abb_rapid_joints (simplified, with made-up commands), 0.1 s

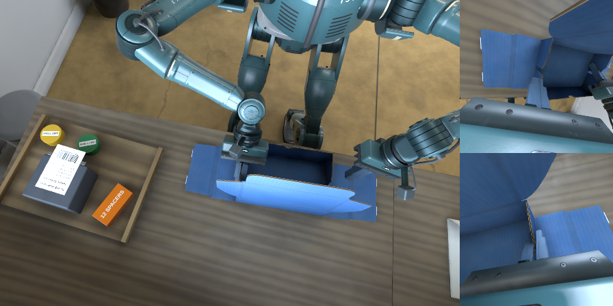R joints 97 34 -109 114 -133 70 -89, 526 -106 22, 65 1 -76, 2 -100 0, 2. L joints 108 50 -104 104 108 -68 51, 477 157 100, 12 -33 -94, -3 -94 33, 0. Torso joints 243. Base. Camera 758 -103 828, -35 -5 -93, -19 98 2
T_ROB_R: MoveAbsJ [97.2,34.1,-109.2,113.6,-132.7,69.5,-89.0], v10, fine, tool0;
T_ROB_R: g_MoveTo 2.4;
T_ROB_L: MoveAbsJ [108.5,49.8,-103.7,104.3,108.0,-68.0,51.2], v10, fine, tool0;
T_ROB_L: g_MoveTo 0.0;
Set_torso [242.7];
Set_base [0.0,0.0,0.0];

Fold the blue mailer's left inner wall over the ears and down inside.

T_ROB_R: MoveAbsJ [96.1,33.9,-110.2,113.9,-135.4,69.7,-87.4], v80, fine, tool0;
T_ROB_R: g_MoveTo 0.0;
T_ROB_L: MoveAbsJ [109.6,52.2,-105.1,102.6,105.1,-74.6,48.4], v300, fine, tool0;
